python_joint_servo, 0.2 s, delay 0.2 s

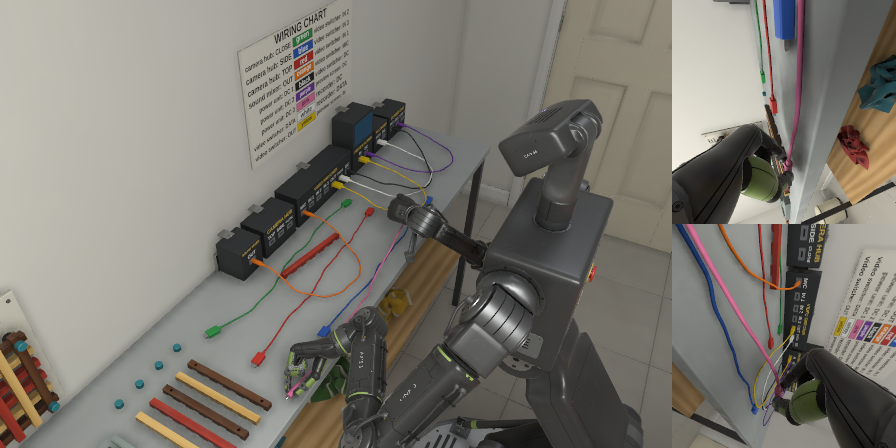R joints 12 12 -27 124 -46 -102 -15, 426 -287 932, 1 -84 -55, 100 1 0, 1, tips 16 36 124, 16 57 126, 7 45 62, -10 43 56, -22 42 51. L joints 29 45 -62 120 -17 -111 31, 406 327 858, -1 83 -56, -100 -2 0, 0, tips 14 -39 123, 17 -59 125, 6 -45 63, -10 -42 56, -22 -42 51. Torso joints 430. Base. Camera -73 905 1911, 42 -66 -62, -85 -52 -1
right.servo_j([0.208, 0.211, -0.464, 2.170, -0.795, -1.776, -0.263])
right.gripper.move(0.001)
right.move_thumb(0.016, 0.036, 0.124)
right.move_index(0.016, 0.057, 0.126)
right.move_middle(0.007, 0.045, 0.062)
right.move_ring(-0.010, 0.043, 0.056)
right.move_little(-0.022, 0.042, 0.051)
left.servo_j([0.498, 0.779, -1.087, 2.102, -0.300, -1.943, 0.540])
left.gripper.move(0.000)
left.move_thumb(0.014, -0.039, 0.123)
left.move_index(0.017, -0.059, 0.125)
left.move_middle(0.006, -0.045, 0.063)
left.move_ring(-0.010, -0.042, 0.056)
left.move_little(-0.022, -0.042, 0.051)
torso.move(0.430)
base.move(0.000, 0.000, 0.000)

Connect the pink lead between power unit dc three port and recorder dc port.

right.servo_j([0.300, 0.185, -0.474, 2.260, -0.773, -1.870, -0.414])
right.gripper.move(0.000)
right.move_thumb(0.017, 0.047, 0.121)
right.move_index(0.018, 0.045, 0.122)
right.move_middle(0.007, 0.045, 0.063)
right.move_ring(-0.011, 0.043, 0.055)
right.move_little(-0.021, 0.042, 0.051)
left.servo_j([0.447, 0.721, -0.855, 2.276, -0.344, -2.012, 0.240])
left.move_thumb(0.018, -0.045, 0.122)
left.move_index(0.017, -0.050, 0.123)
left.move_ring(-0.010, -0.043, 0.055)
left.move_little(-0.021, -0.042, 0.051)
